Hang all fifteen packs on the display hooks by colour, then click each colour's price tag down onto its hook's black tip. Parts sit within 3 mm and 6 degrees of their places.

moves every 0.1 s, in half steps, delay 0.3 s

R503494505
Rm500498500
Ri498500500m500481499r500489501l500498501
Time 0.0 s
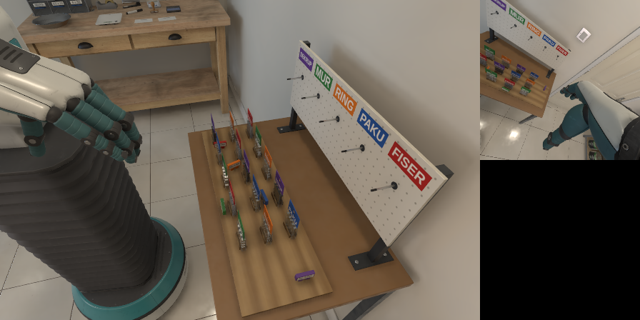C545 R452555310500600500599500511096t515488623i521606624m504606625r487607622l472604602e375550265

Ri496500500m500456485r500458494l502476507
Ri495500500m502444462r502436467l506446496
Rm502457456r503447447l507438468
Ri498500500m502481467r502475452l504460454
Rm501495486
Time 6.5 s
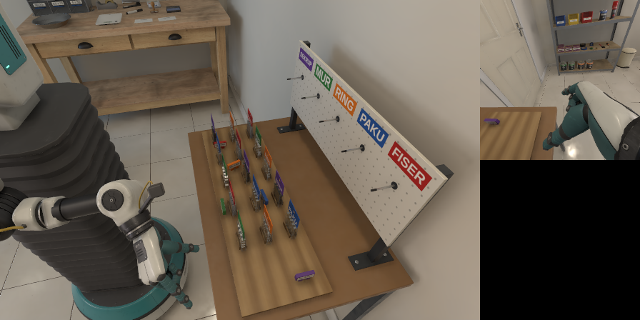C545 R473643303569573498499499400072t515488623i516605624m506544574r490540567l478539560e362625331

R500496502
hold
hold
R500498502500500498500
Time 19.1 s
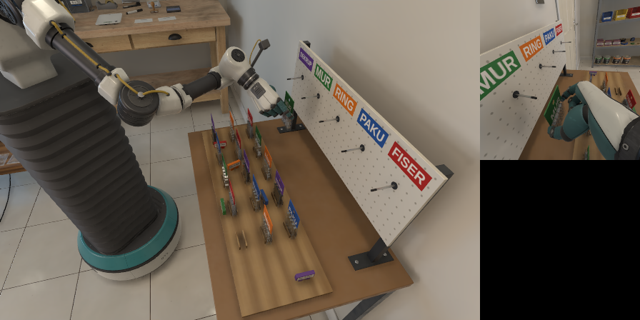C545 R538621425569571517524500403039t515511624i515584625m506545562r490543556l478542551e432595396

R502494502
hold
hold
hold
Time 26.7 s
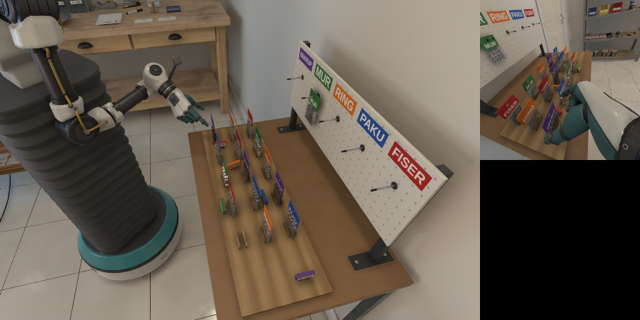C545 R466646450569571517524500403060t515496625i515598625m506543574r490540566l479539559e373625411

R512532504
R506518504
R502508504
R500502502
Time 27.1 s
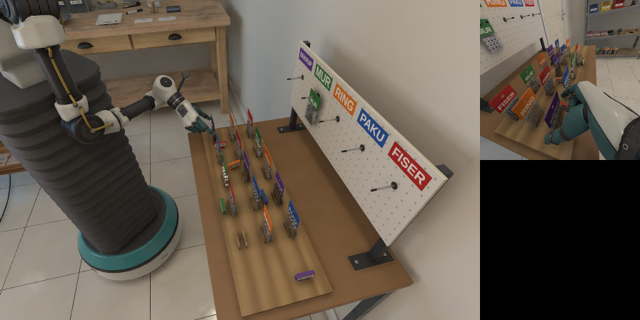C545 R471658451569571517524500403060t515496625i515598625m506543574r490540566l479539559e376626412

hold
hold
hold
hold
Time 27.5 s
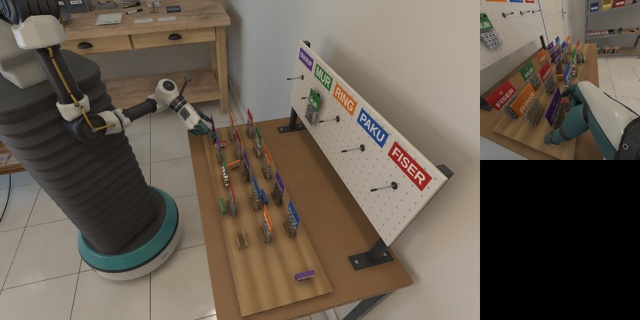C545 R472661452569571517524500403060t515496625i515598625m506543574r490540566l479539559e377626413

R498500502t500511500i500488500
hold
R498500500t500510500i500489500
Rt500509500
Rt500503500i500496500
Rt500498500i500496500
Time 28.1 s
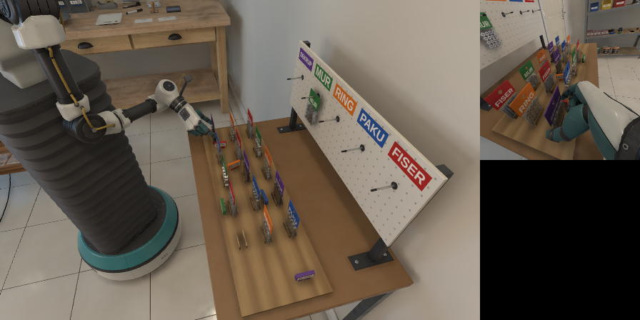C545 R472662452569571517524500403045t515505625i515587626m506543574r490540566l479539559e377626413

Rt500502500
R500496502t501512499i501489499m500500497r500500497l500501498
R500488504t501522498i501482498l500500497
R500474504t501522498i501481498m500500497r500500497l501500497
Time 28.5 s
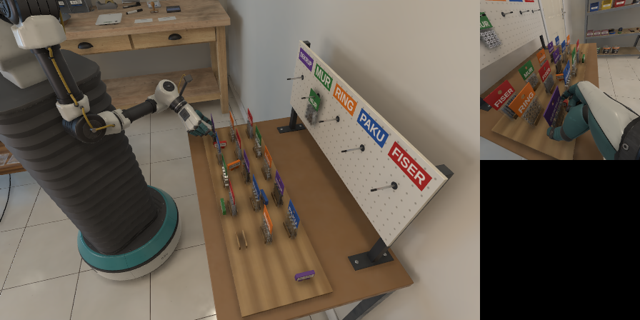C545 R472662451569571517524500403042t515507625i515584626m506543574r490540566l479539559e377626412

R498450504t501523497i502478497m500500497r500500497l501500498
R502430502i502477497m500500497r500500497l501501498
R512410502m500500497l500500498
R528400503m500500497r500500497l500500498
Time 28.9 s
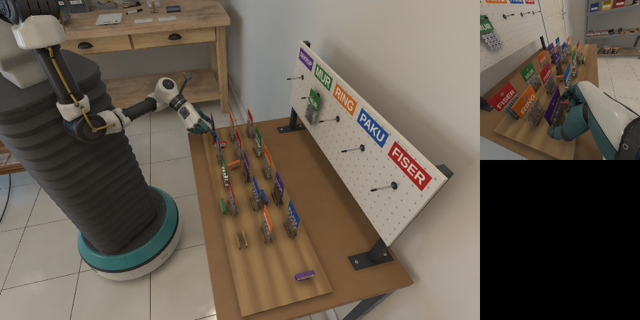C545 R472659452569571517524500403039t515510625i515583625m506544571r490540563l479539556e377626412

R552402506
R574416507m500500497r500501497l500501498
R590438507
R602452510m500500497l500501498
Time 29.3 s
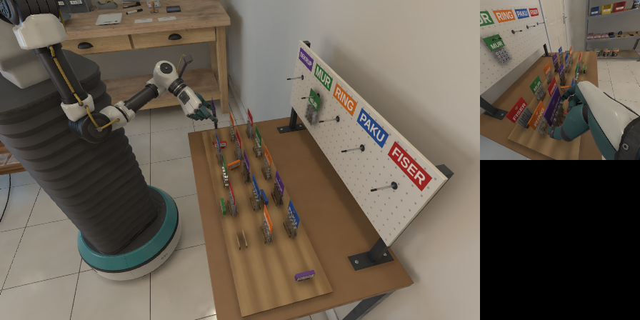C545 R475641452569571517524500403038t515510625i515583625m506544567r490540560l479539554e382625412

R606464510
R608470510m500501498r500501499l500501499
R608472508
R608472508
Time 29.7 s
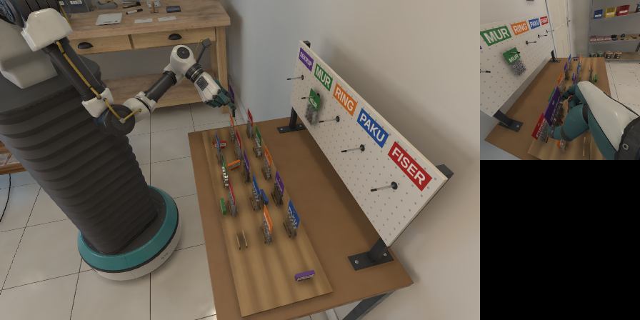C545 R494630453568571517524500403038t515510625i515583625m506544564r490541557l479541552e401621414

R600474508r499501499
R592478507
R574480507
R558482504
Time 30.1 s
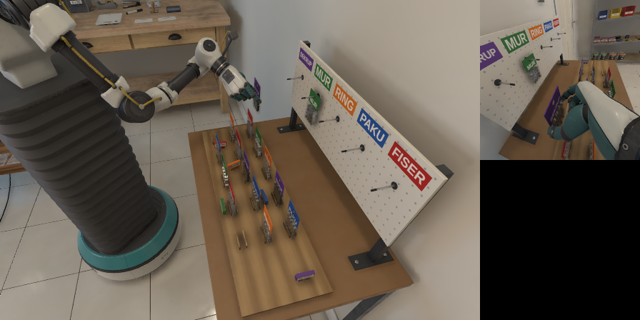C545 R516625455568571517524500403039t515510625i515583625m506545563r490542557l478541551e418614420

R542486503
R528490501
R514492502
R506494502
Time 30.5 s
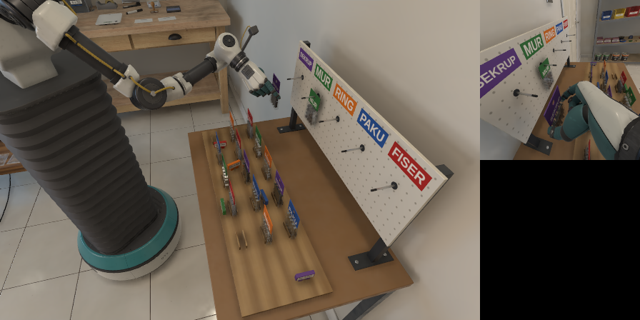C545 R531622455568571517524500403039t515510625i515583625m506545563r490542556l478541551e427607427

hold
R498496500
hold
hold
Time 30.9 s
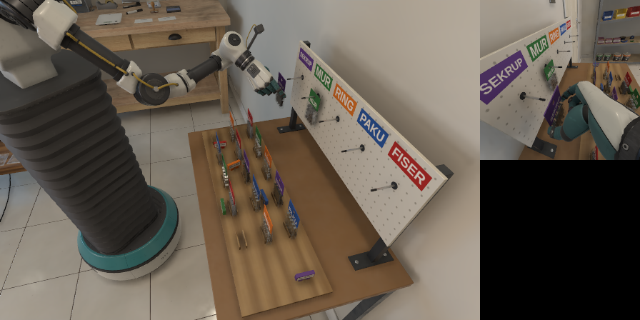C545 R535621456568571517524500403039t515510625i515583625m506545563r490542556l478541551e429605430

hold
hold
R494494498
R494494496
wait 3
R506496502
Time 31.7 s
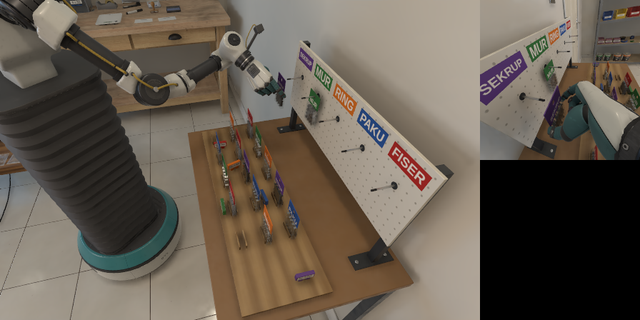C545 R534621455569571517524500403039t515510625i515583625m506545563r490542556l478541551e429605430

R514496504500500498500
R520496507
R522496509500500498500
R526496509
R530496509
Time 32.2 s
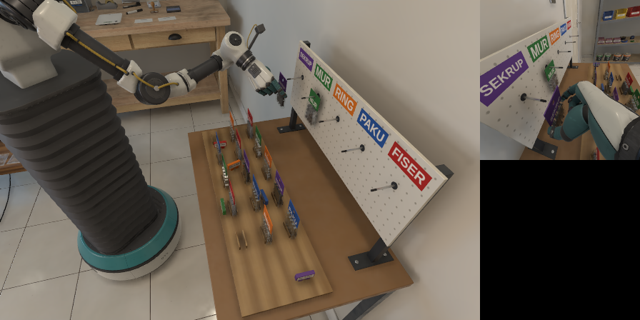C545 R536621456569571517524500403039t515510625i515583625m506545563r490542556l478541551e430604431

R536494507
R540494509
R536494507
R526496507
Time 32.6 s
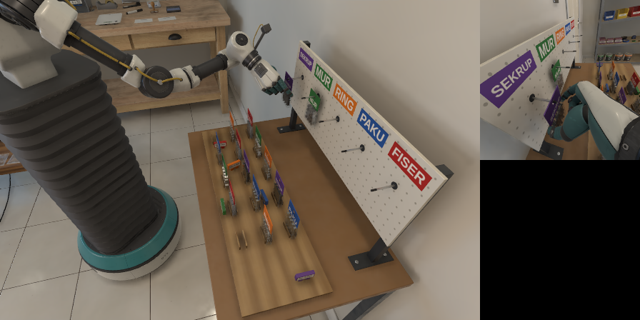C545 R542621458569570517524500403039t515510625i515583625m506545563r490542556l478541551e433601436

R514498504
R504500502
hold
hold
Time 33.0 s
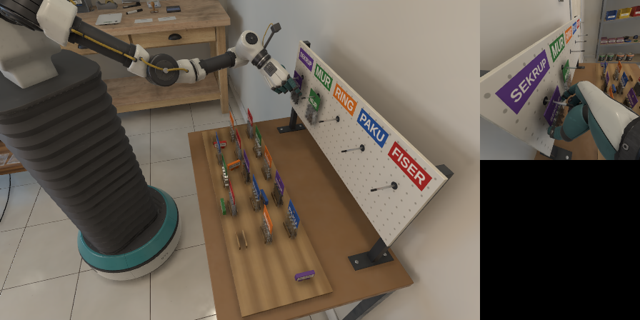C545 R550621459569570517524500403039t515510625i515583625m506545563r490542556l478541551e437595443

hold
R498496500t501511499i501488499
R498498500t500501500i500499500
Rt500498500i500502500
Rt500496500i500504500
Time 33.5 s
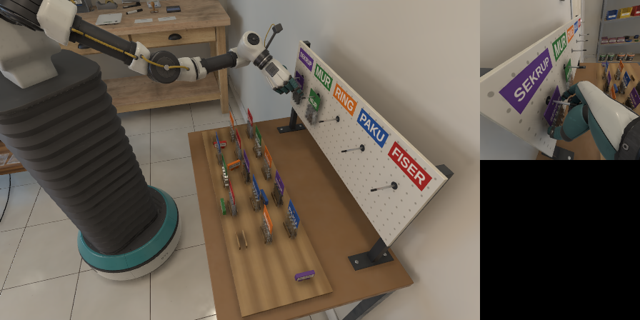C545 R551622460569570517524500403039t515510625i515583625m506545563r490542556l478541551e437593444

Rt500490500i500511500m500499503r500499502l500499502
R494496498t500487500i500514500m500500506r501497503l500499504
R486494496t500491500i500510500m500500506r500499506l500499503
R474492493i500503500m500500506r500499504l501499505
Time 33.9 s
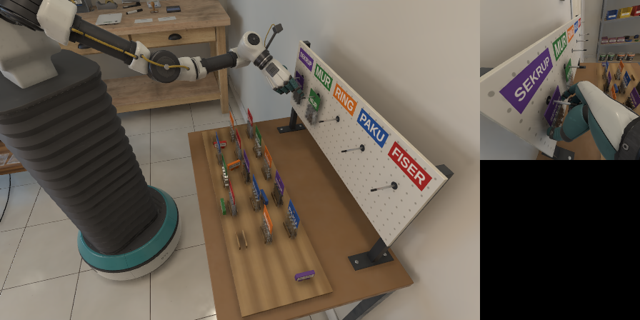C545 R551622460569570517524500403043t515507625i515586625m506545563r490542556l478541551e437593445

R454492488m500500505r500500503
R433494484m500499505r500500502l501499504
R411498481r500500502
R399500482r500500502
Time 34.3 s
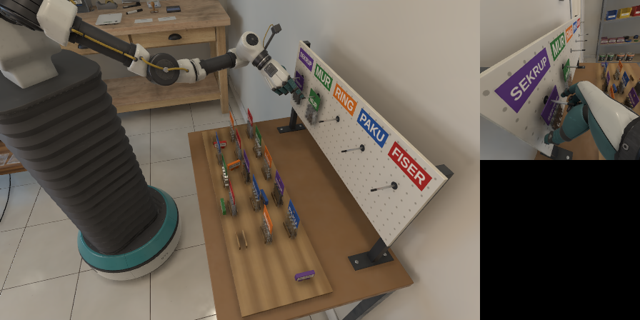C545 R549622459569570517524500403061t515496625i515598625m506544569r490540561l478540555e436596442

R392508494r500500502l500500501
R392518508r500500502
R395526526
R399532536
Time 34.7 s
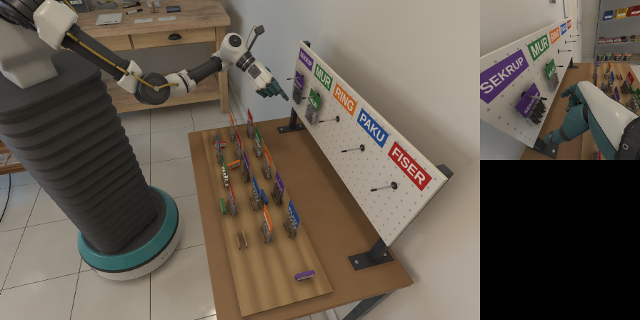C545 R533622456569570517524500403059t515496625i515598626m506543574r490540564l479539559e428606429

R400534543
R402536543
R402536543
R404534543500500502500
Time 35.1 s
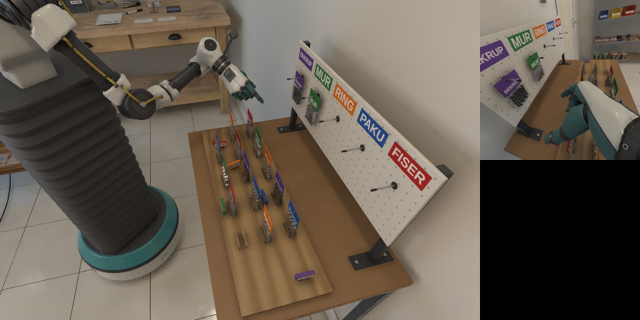C545 R512627460569570517524500403059t515496625i515598626m506543574r490540566l479539560e415616425

R411532539
R419528535
R433524528
R445518524
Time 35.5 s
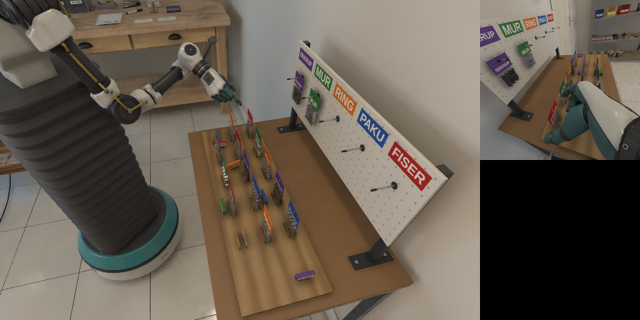C545 R493634468569570517524500403059t515496625i515598626m506543574r490540566l479539560e399623431

R461512517
R472508511
R484504507
R490502506
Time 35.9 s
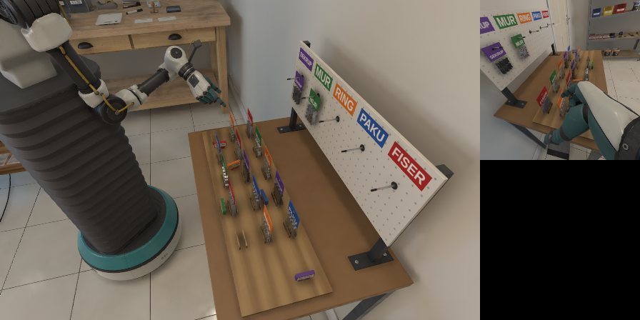C545 R479640474569571517524500403059t515496625i515598626m506543574r490540566l479539560e385625436

hold
hold
hold
hold
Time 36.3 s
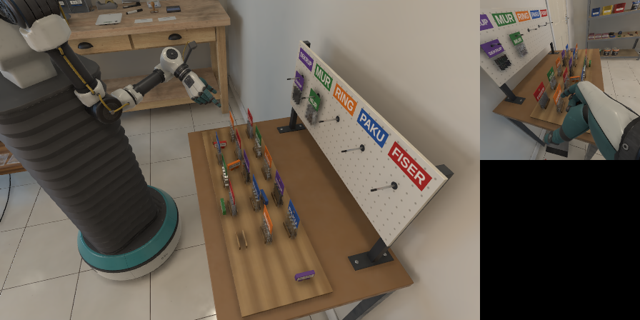C545 R475641476569571517524500403059t515496625i515598626m506543574r490540566l479539560e382625438

hold
hold
R498498502
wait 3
B498498500
B494492500
B488483500
B482476500
R502498490 B479472500
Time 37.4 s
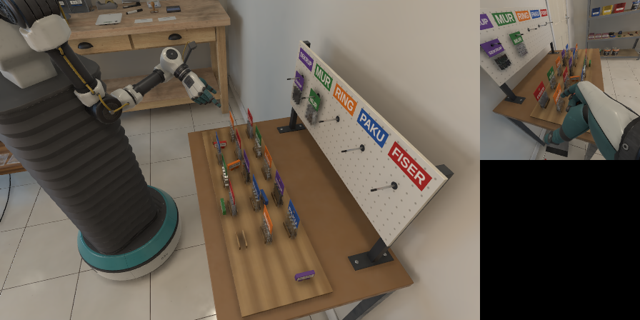C545 R475642476569571517524500403059t515496625i515598626m506543574r490540566l479539560e381625438

B478471500
B480473500
B485479500
B491488500
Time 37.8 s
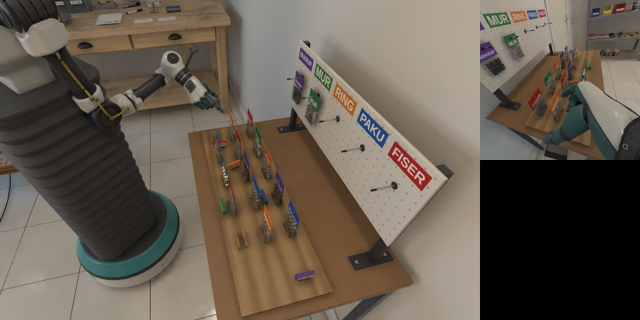C545 R478642465569571517524500403059t515496625i515598626m506543574r490540566l479539560e385625426

hold
hold
hold
hold
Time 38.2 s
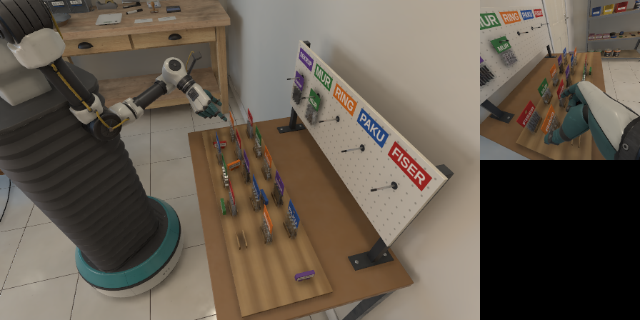C545 R482642453569571517524500403059t515496625i515598626m506543574r490540566l479539560e388625417

hold
hold
hold
hold
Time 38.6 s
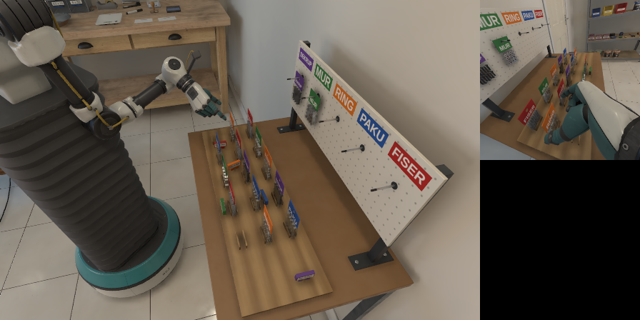C545 R481641455569571517524500403059t515496625i515598626m506543574r490540566l479539560e388625416

hold
hold
hold
hold
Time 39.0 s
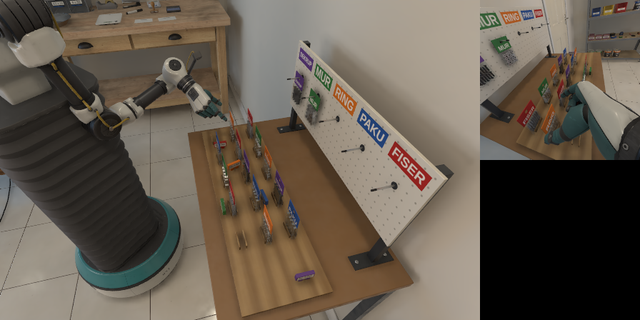C545 R482642454569571517524500403059t515496625i515598626m506543574r490540566l479539560e388625416

hold
R498498500
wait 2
R502508502
R508520502
R518540505
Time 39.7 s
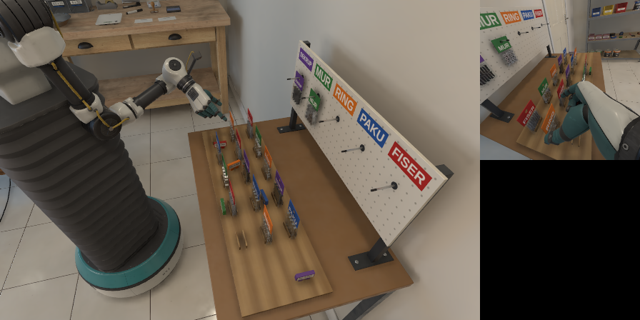C545 R482642454569571517524500403059t515496625i515598626m506543574r490540566l479539560e388625416

R524558507
R526564507
R524558507
R518542507
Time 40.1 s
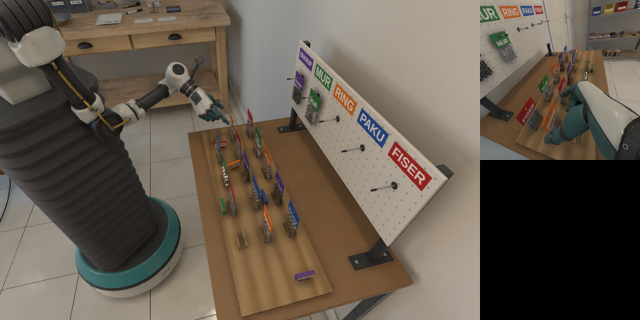C545 R484648455569571517524500403059t515496625i515598626m506543574r490540566l479539560e390625416

R510532504
R504518502
R502508502
R500502502
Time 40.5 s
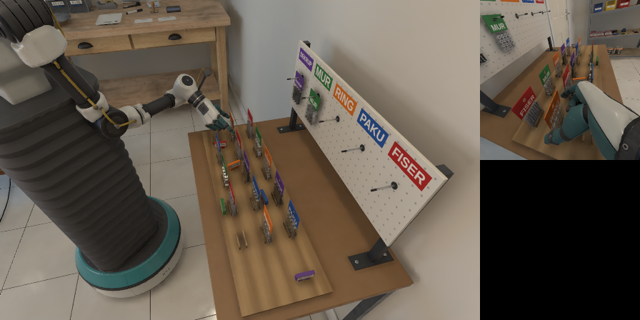C545 R489659456569571517524500403059t515496625i515598626m506543574r490540566l479539560e393625417

hold
hold
hold
Rt500511500i500489500
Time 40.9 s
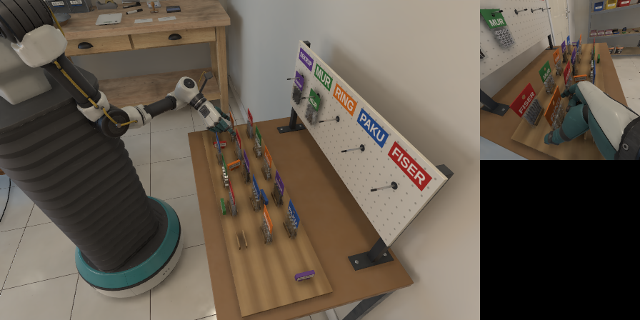C545 R490661456569571517524500403059t515496625i515598626m506543574r490540566l479539560e394624418

R498498500
Rt500510500i500490500
Rt500509500i500491500
Rt500503500i500496500
Rt500510499i501489499m500500497r500501498l500500498
Rt501518498i502482498r500500497l501500497
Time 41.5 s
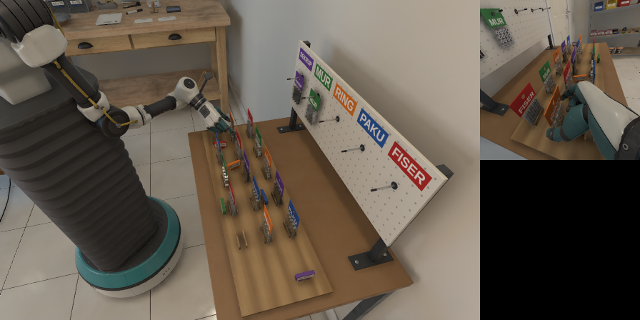C545 R490662456569571517524500403044t515506625i515587626m506543574r490540566l479539560e394624418

R498496500t501521498i502480498m500500497
R498486500t502524497i502478497m500500497r500500497l501501497
R496474500502500500500m500500497r500500497
R498450500m500500497l500500498
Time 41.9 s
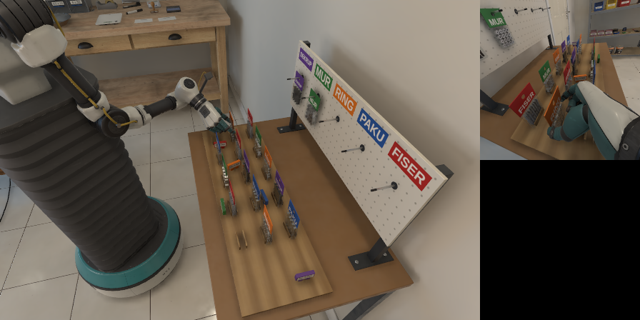C545 R490662456569571517524500403039t515509624i515583625m506543572r490540564l479539558e394624418

R500430498i501477497m500500497r500500497l500500498
R508408492
R517400481m500500497r500501497l500501498
R535406463
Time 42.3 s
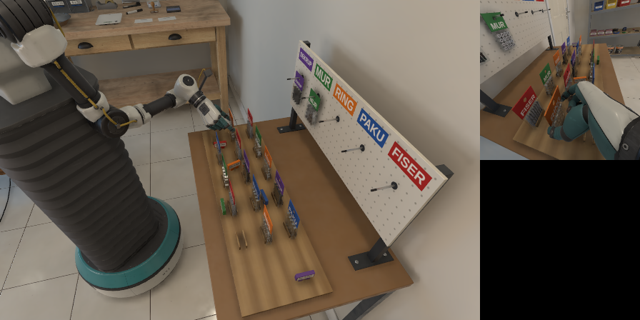C545 R490657456568571517524501403038t515510624i516583625m506543569r490540561l479540555e394624417

R550420448t501523497m500500497l500501498
R564442434m500501498r500501498
R569460426
R573470423
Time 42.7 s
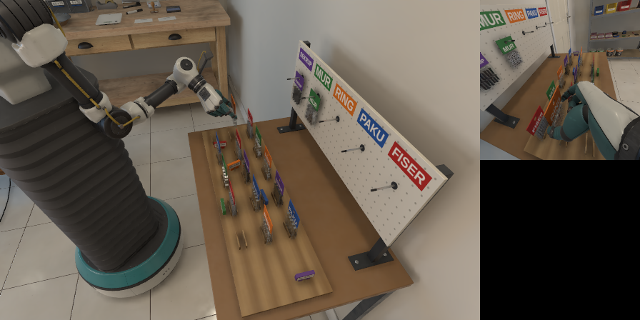C545 R493639452568571518524501403038t515510624i514583625m506543565r490541558l479541553e399624414

R575476423m500501499r499502499l500501499
R575478421
R573480421
R573478423
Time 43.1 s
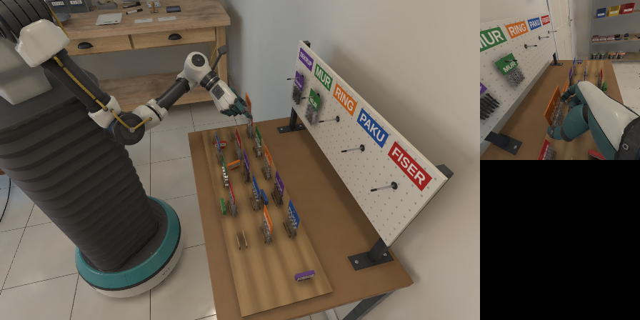C545 R507630438568571518524501403039t515510624i514583625m506544563r490542556l478541551e414620401

R575478423
R575478423
R573478423
R569478426
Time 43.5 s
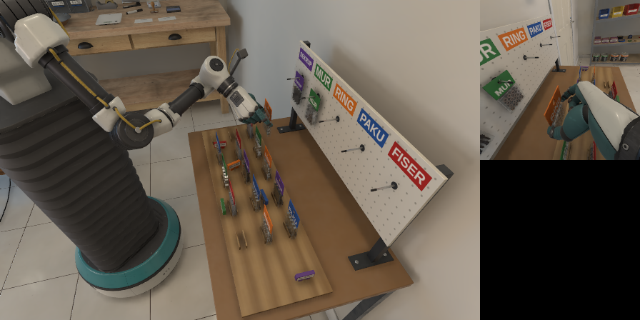C545 R523627422569571518524501403039t515510624i514583625m506545563r490543556l478542551e427610385

R562480432
R552482446
R540486457
R527488471
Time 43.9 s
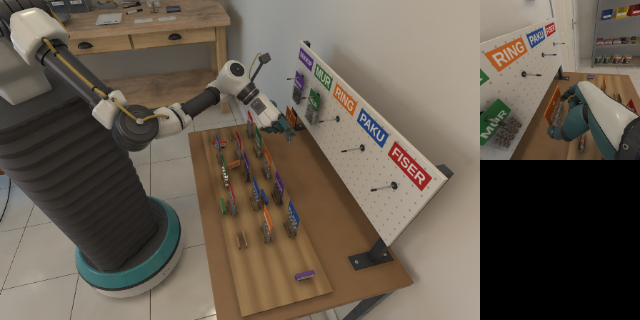C545 R538624406569571518524501403039t515510624i514583625m506545562r490543556l478542551e436597373

R519490479
R510492488
R504494492t500523497i503477497
R500496498
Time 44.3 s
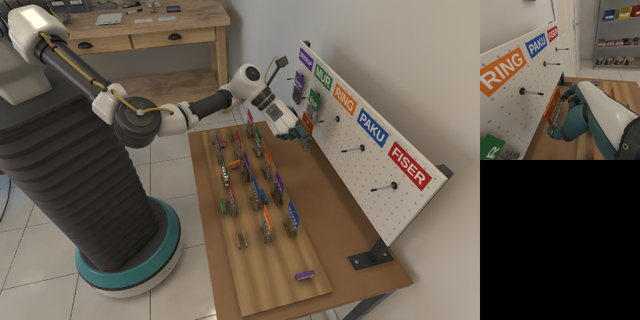C545 R547622397568571518524501403039t515510624i514583625m506545562r490543556l478542551e440591370

hold
hold
hold
R506496502498500500500
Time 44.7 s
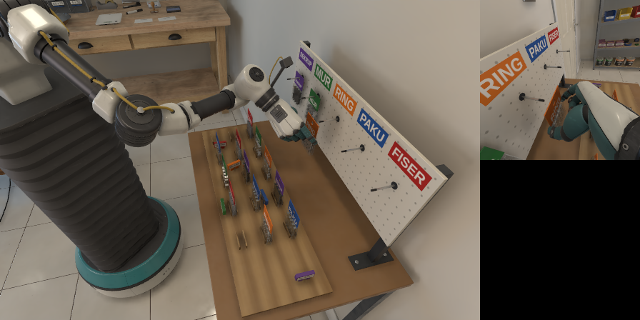C545 R549621395569571517524501403039t514510624i515583625m506545562r490543556l478542551e441590370

R516496505
R522496507
R524496509
R526496509
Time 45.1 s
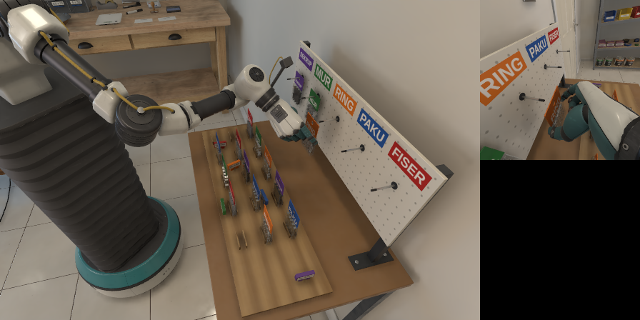C545 R550621395569571517524500403039t514510624i515583625m506545562r490543556l478542551e441590371

R530496509
R536496509t503523497
R540496511
R536494511
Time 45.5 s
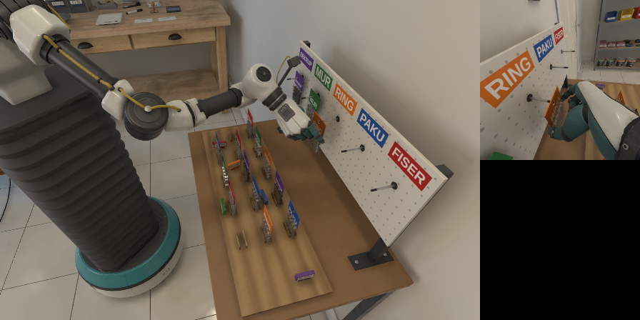C545 R555621396568571517524500403039t514510624i515583625m506545562r490543556l478542551e443593379

R526496509
R514498504
R504500502
R500498500
